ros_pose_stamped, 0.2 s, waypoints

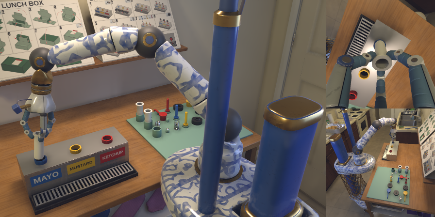R 401 480 210, -5 21 -98, 100 -2 -6, 24, tips 0 -18 146, 18 11 146, -18 11 146. Base. Camera -550 630 790, 73 -49 -47, -54 -84 2
pose: {position: {x: 0.4010, y: 0.4802, z: 0.2097}, orientation: {x: -0.712, y: -0.694, z: -0.055, w: 0.092}}
gripper: {position: 0.0244}
thumb: {thumb_x: 0.0000, thumb_y: -0.0183, thumb_z: 0.1457}
index: {index_x: 0.0184, index_y: 0.0110, index_z: 0.1463}
middle: {middle_x: -0.0179, middle_y: 0.0109, middle_z: 0.1461}
base: {forward: 0.0000, left: 0.0000, turn_left: 0.000}

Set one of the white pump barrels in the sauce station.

pose: {position: {x: 0.4050, y: 0.4752, z: 0.2017}, orientation: {x: -0.712, y: -0.693, z: -0.056, w: 0.097}}
gripper: {position: 0.0098}
thumb: {thumb_x: 0.0000, thumb_y: -0.0089, thumb_z: 0.1417}
index: {index_x: 0.0034, index_y: 0.0044, index_z: 0.1393}
middle: {middle_x: -0.0031, middle_y: 0.0054, middle_z: 0.1391}
base: {forward: -0.0001, left: -0.0002, turn_left: 0.000}
